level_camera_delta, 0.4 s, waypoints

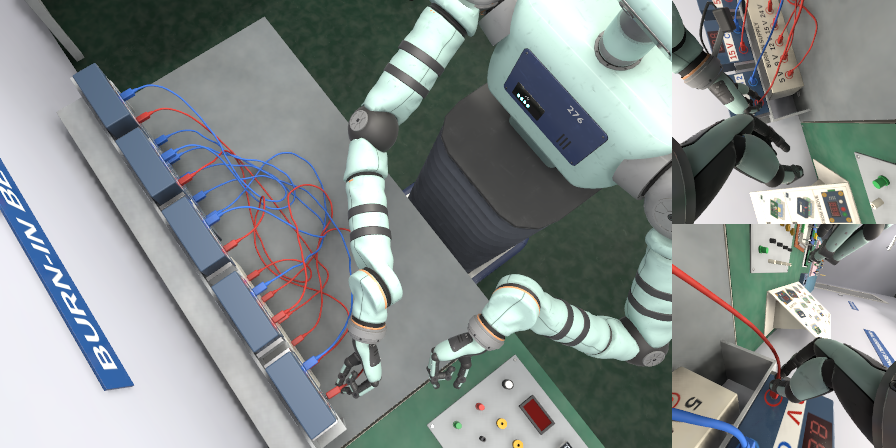R 21 933 -50, -66 58 -49, 59 -1 -81, 0, tips 15 34 104, 14 48 105, 6 36 60. L 210 941 -47, 1 61 -79, 100 0 2, 13, tips 13 -21 105, 13 -58 105, 5 -37 63. Base. Camera 1094, 1 97 26, 100 -1 0

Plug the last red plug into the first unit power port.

R485501495500501501500t500515494i502485494m500500496 L499500500500500500499t500500500i500500501m500500500 B500500500
